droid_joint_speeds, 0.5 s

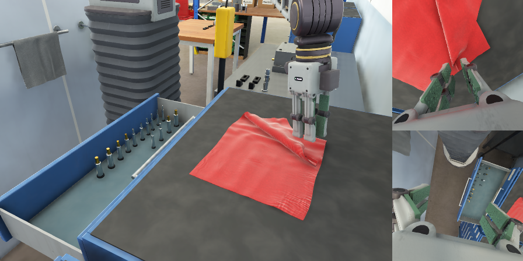R joints 118 14 -81 91 -62 104 -97, 424 75 626, 0 0 -100, 0 100 0, 112. L joints 75 75 -82 51 83 -73 35, 531 830 272, 9 19 -98, -85 53 2, 24. Torso joints 473. Camera 1079 810 565, -77 -35 -52, -42 91 1

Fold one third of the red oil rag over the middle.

[0.00, 0.00, 0.00, -0.01, 0.00, 0.00, -0.01, 0.00, -0.20, 0.39, 0.04, 0.43, 0.46, -0.34, -0.06, 0.75, 0.000]
